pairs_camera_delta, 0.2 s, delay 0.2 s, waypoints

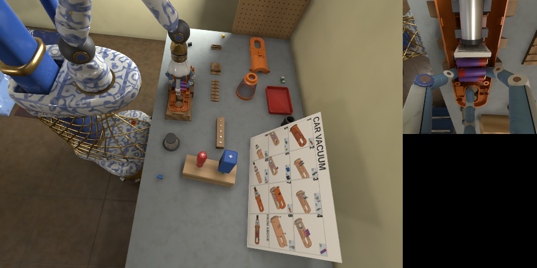R -95 -202 901, -8 56 83, 84 49 -25, 51, tips 0 -32 146, 33 20 146, -26 15 145. Base. Camera 1582, 8 -44 -90

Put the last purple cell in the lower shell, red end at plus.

position x=-1 y=+2 z=+2 rotation rx=-0.1 ry=-0.3 rz=+0.1 grip=-3 thumb thumb_x=+0 thumb_y=+1 thumb_z=+0 index index_x=+0 index_y=+0 index_z=+1 middle middle_x=+0 middle_y=+0 middle_z=+0 | base forward=+0 left=+0 turn_left=+0.0
